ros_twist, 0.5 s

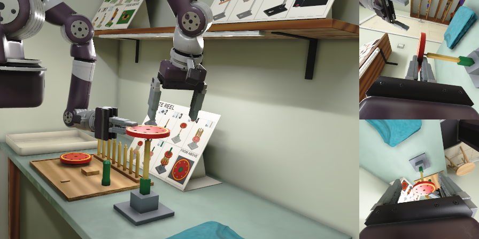R 389 -287 1103, 8 33 -94, -97 25 1, 94. L 406 -71 1024, 38 -93 0, 0 0 -100, 12. Base. Camera -96 -923 1225, 61 77 -17, 79 -61 7

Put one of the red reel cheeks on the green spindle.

right_twist: {linear: {x: 0.000, y: 0.000, z: 0.000}, angular: {x: 0.00, y: 0.00, z: 0.00}}
right_gripper: {position: 0.094}
left_twist: {linear: {x: 0.004, y: 0.000, z: -0.048}, angular: {x: -0.01, y: 0.00, z: -0.02}}
left_gripper: {position: 0.000}
cmd_vel: {linear: {x: 0.000, y: 0.000}, angular: {z: 0.000}}
